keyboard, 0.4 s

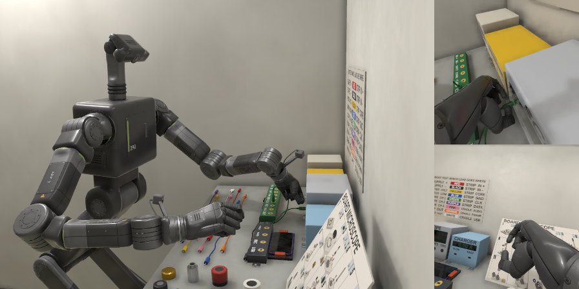R 28 401 914, 73 54 41, 66 -71 -24, 9, tips 18 30 107, 18 64 108, 6 43 74, -10 41 66, -21 39 59. L 284 528 1362, 40 87 -29, -30 -18 -94, 9, tips 18 -30 107, 18 -64 108, 7 -43 74, -10 -40 66, -21 -39 59. Base. Camera 1339, -1 21 98, 100 5 0

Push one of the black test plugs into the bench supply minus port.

R> x1 L> a17 r53 w4 k6 e5 l12
